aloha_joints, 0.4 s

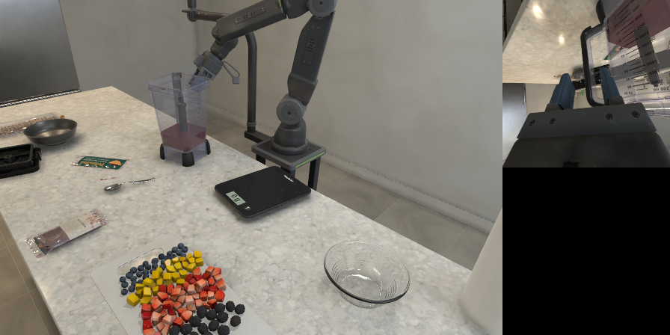R joints 60 -16 129 34 40 -52, 184 -270 190, 56 -26 -79, 48 88 5, 44. Camera 831 680 526, -60 -63 -50, -73 69 1
[1.047, -0.285, 2.248, 0.590, 0.695, -0.900, 0.47]

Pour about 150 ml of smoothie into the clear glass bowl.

[1.037, -0.204, 2.281, 0.901, 0.532, -1.179, 0.47]
